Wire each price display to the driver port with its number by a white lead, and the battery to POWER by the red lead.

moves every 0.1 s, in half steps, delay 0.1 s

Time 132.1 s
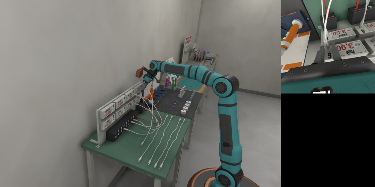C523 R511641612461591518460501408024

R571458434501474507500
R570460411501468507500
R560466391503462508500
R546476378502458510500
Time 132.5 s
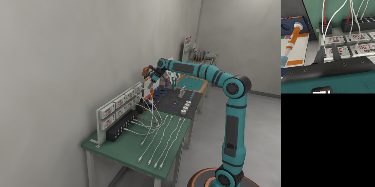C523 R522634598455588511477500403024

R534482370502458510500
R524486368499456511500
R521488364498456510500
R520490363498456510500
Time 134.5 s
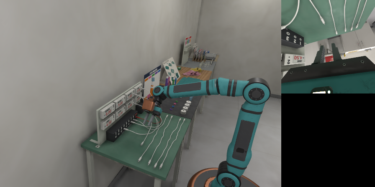C523 R512662500463571439586501449024

R488592488495482502500
R492586498
R495572502498496499500
R496558503
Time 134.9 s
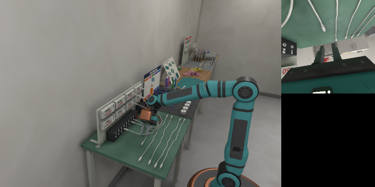C523 R509680498470568434591500458024

R496542503
hold
hold
hold
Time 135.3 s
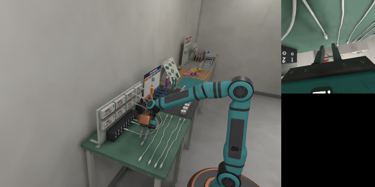C523 R508685498470568433591499459024

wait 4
R502500501
hold
hold
hold
R501512498
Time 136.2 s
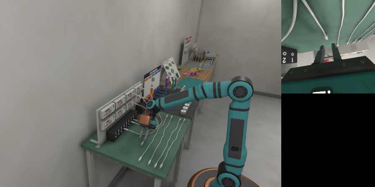C523 R508685498470568433591499459024

R500526500
R500538500499498502500
R501538503
R502532501
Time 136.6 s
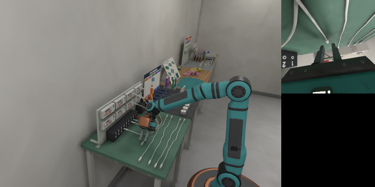C523 R508691498470568433591500460024

R502524501502500501500
R503514499
hold
hold
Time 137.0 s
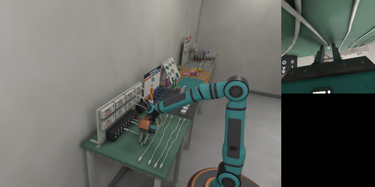C523 R508694499470568433591500460024

R501500498500500500476
hold
hold
hold
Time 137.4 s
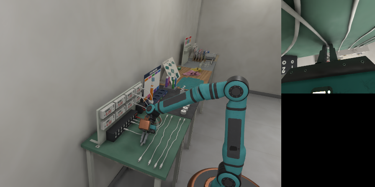C523 R508694499470568433591500460009

R501496498
R506480496505500498500
R511458494509500495500
R518428491514502493500
R523408489519506493500
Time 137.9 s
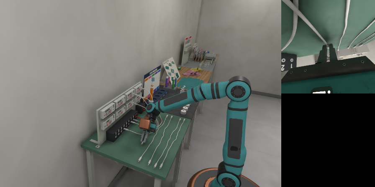C523 R510689498472572436591500459009

R524394487521516492500
R526390488520524490500
R522402490518534491500
R516420499512540493500
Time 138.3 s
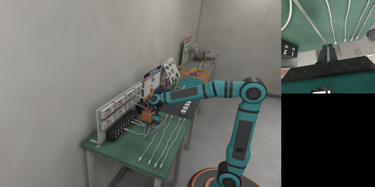C523 R513671496469580449586500448009

R509444509509542495500
R502460523506544496500
R497480539504544497500
R494492550504546497500
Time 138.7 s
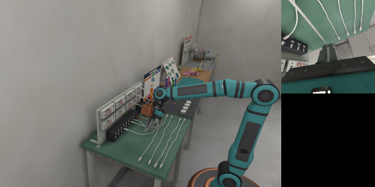C523 R514663499460583461569500428009

R492504560503546499500
R487510565502546501500
R488514569501546503500
R487516571499546502500
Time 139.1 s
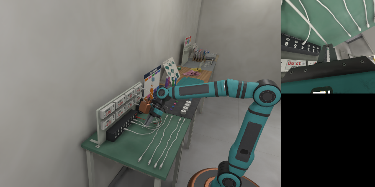C523 R512665510452584474547500412009

R487514571499546502500
R487514571501546503500
R485516570501546503500
R486518568500544504500
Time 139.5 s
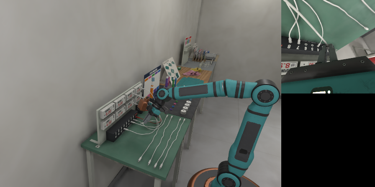C523 R510668523445583488521500402009

R481520564501544507500
R479522559500544509500
R475526548501544512500
R472532540502544514500
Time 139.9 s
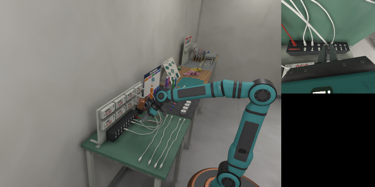C523 R506672533440580502495499400009

R468536531503542517500
R466538526505540518500
R466540522505536518500
R466538517506530516500
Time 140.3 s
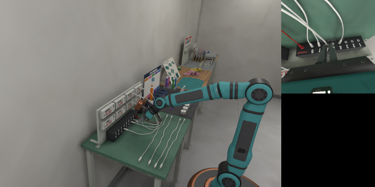C523 R501678538436575517474500404009

R466536515507526514500
R466536515506520511500
R469532514503514508500
R473526511
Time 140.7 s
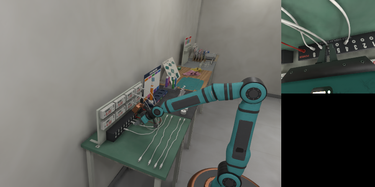C523 R494685541434569530459500409009

R483516508501504503500
R494506504
hold
hold
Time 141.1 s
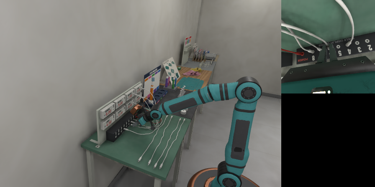C523 R492688542434568531457500410009

hold
R497498501
R495498502
R491498505
R491498505500502500500
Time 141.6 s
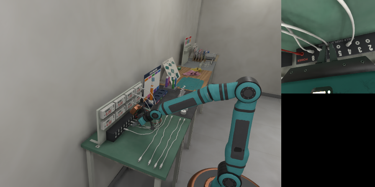C523 R491688543434568531457500410009

R489496506
R483496508
R478496510
R474498512
